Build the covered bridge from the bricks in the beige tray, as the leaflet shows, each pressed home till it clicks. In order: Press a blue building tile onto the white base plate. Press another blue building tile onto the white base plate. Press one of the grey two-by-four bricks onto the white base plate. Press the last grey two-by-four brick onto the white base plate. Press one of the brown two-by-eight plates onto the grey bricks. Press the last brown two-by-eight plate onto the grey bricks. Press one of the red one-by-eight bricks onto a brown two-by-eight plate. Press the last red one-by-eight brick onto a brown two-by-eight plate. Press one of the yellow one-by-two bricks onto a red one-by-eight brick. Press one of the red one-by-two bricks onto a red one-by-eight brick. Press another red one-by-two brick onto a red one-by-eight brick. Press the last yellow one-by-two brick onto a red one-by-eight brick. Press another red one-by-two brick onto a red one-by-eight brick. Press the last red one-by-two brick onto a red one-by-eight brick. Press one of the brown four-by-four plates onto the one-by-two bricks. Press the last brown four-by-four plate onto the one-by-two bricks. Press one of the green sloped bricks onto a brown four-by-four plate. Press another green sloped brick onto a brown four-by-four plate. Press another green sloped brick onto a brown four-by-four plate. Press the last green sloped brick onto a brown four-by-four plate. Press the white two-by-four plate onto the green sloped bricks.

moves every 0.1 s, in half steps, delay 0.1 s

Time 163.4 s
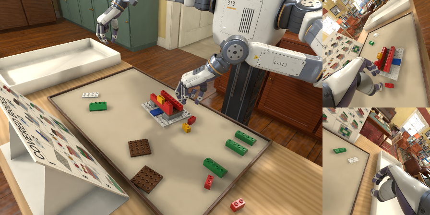C536 R443585489499600500415499447017t515530624i524563625m507563625r490540566l479539560e481546584 L530606403500600500596500473027t515474625i523432625m506432626r490460566l479461559e631565375

L509546498500558500500
L503544500500552500500
L501536501500538500500
L500526500500526500500
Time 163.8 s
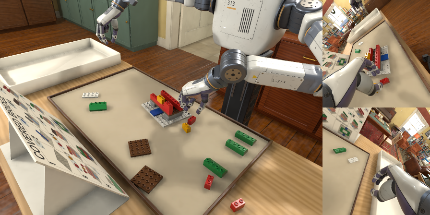C536 R443585489500600500415500447017t515530624i524563625m507563625r490540566l479539560e481546584 L531614402500600500581500442027t515474625i523432625m506432626r490460566l479461559e629569376

L501518499
L500510500500506500500
L500506500
hold
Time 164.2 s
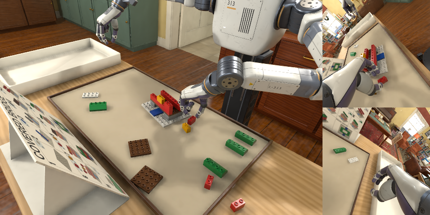C536 R443585489499600500415500447017t515530624i524563625m507563625r490540566l479539560e481546584 L531617402500600500578500437027t515474625i523432625m506432626r490460566l479461559e628570376

hold
hold
L501510499
L500522497
L500528497
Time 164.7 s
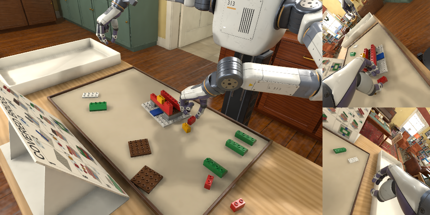C536 R443585489500600500415500447017t515530624i524563625m507563625r490540566l479539560e481546584 L531619402500600500578500437027t515474625i523432625m506432626r490460566l479461559e629571376

L501524499e500500500
L501518501
L500512500
hold
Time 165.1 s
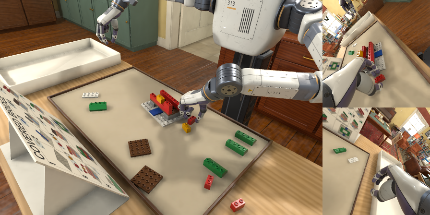C536 R443585489499600500415499447017t515530624i524563625m507563625r490540566l479539560e481546584 L531622402499600500578501437027t515474625i523432625m506433626r490460566l479461559e629571376

L500508500
Lm501499500
hold
Lm500499499
Lm500499499
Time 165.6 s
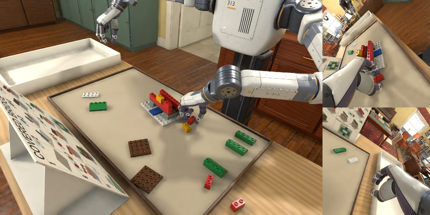C536 R443585489499600500415500447017t515530624i524563625m507563625r490540566l479539560e481546584 L531623402500600500578500437027t515474625i523432625m507432625r490460566l479461559e629572377

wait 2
Lt500494500i500505500m500503501
hold
Lt500494500i500505500m500504501
Lt499495500i500505500m500505500
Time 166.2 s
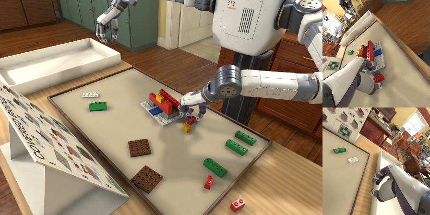C536 R443585489499600500415500447017t515530624i524563625m507563625r490540566l479539560e481546584 L531623402500600500578500437019t516469625i523437625m507434625r490460566l479461559e629572377

Lt499495500i500505500m500506500
Lt500495500i500505500m500506500
Lt500498499i500501499m500501499
Lt501491497i499504499m499503498r500500499l500499499
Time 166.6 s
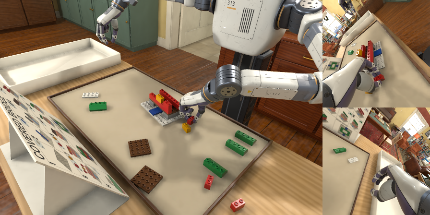C536 R443585489500600500415500447017t515530624i524563625m507563625r490540566l479539560e481546584 L531623402500600500578500437012t515467625i524440626m507439626r490460566l479461559e629572377

Lt502484494i499506497m499506496r500500497l500500498
Lt502481493i499509497m499508496l501500497
Lt502483494r500500497l501500497
Lm500508497r500500497
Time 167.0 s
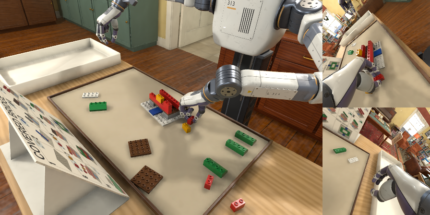C536 R443585489500600500415500447017t515530624i524563625m507563625r490540566l479539560e481546584 L531623402500600500578500437010t515465624i524440625m506439625r490460563l479461557e629572377

Lr500500497l500500498
Lr500500497l500500498
hold
Li498509497r500499497l500499498
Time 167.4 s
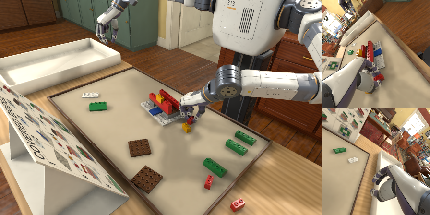C536 R443585489500600500415500447017t515530624i524563625m507563625r490540566l479539560e481546584 L531623402500600500578500437010t515465624i524440625m507439625r490460560l479461554e629572377

L500492500
L500478500
L500458500500492500500r499499498l500499499
L500438500500480500500
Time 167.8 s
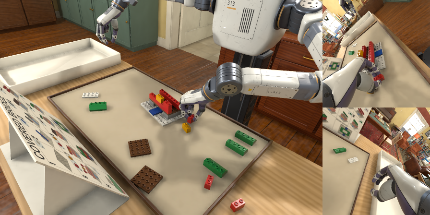C536 R443585489500600500415500447017t515530624i524563625m507563625r490540566l479539560e481546584 L531619402500600500579500438010t515465624i524440625m507439625r490459557l479460552e629570376

L497418503500462500500
L493400507500444500500r500498499l500499499
L472410520500434500500
L441442539500430500500
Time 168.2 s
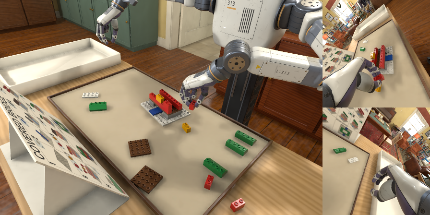C536 R443585489499600500415500447017t515530624i524563625m507563625r490540566l479539560e481546584 L529602403500600499595500468010t515465624i524440625m507439625r490457556l478458551e630563374

L415476558501428499500
L403494566500428500500
L402500567500428500500
L405502564500430500500e355498548
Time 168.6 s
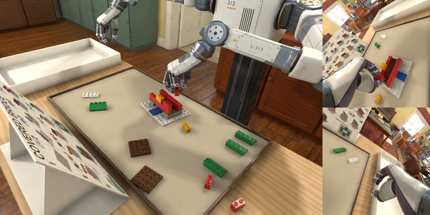C536 R443585489500600500415500447017t515530624i524563625m507563625r490540566l479539560e481546584 L512599415500600500599500515010t515465624i524440625m507439625r490457556l478458551e608562378

L412510561500432500500
L422522554499438501500
L446536538499450501500
L474542518499468499500
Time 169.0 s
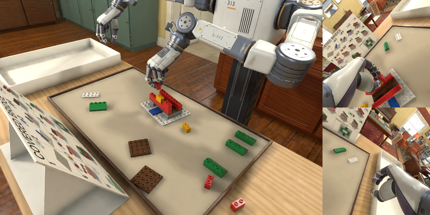C536 R443585489500600500415500447017t515530624i524563625m507563625r490540566l479539560e481546584 L496602425500600500584500554010t515465624i524440625m507439625r490457556l478458551e585563389

L494536505499484499500
L503524500500494500500
L501512499
hold
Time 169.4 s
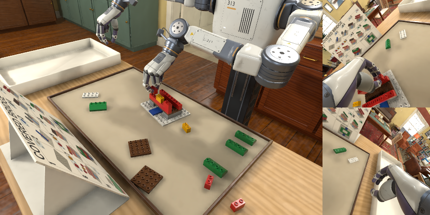C536 R443585489499600500415500447017t515530624i524563625m507563625r490540566l479539560e481546584 L496607426500600500580500560010t515465624i524440625m507439625r490457556l478458551e583566391

hold
hold
hold
L498504504500500503500
L497508508500498506500
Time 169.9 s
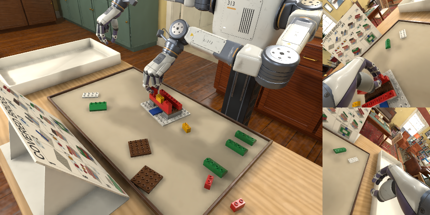C536 R443585489500600500415500447017t515530624i524563625m507563625r490540566l479539560e481546584 L496608426500600500580500560010t515465624i524440625m507439625r490457556l478458551e583567391

L497510508
L498510504
L499508501
L500506500
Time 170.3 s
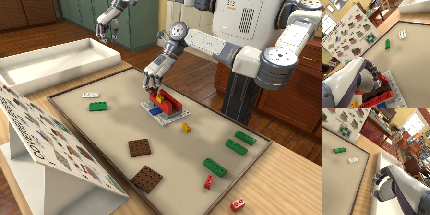C536 R443585489500600500415500447017t515530624i524563625m507563625r490540566l479539560e481546584 L495610427498600500580502561010t515465624i524440625m507439625r490457556l478458551e583568391

hold
hold
hold
L500502500
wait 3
L499502499500498500500
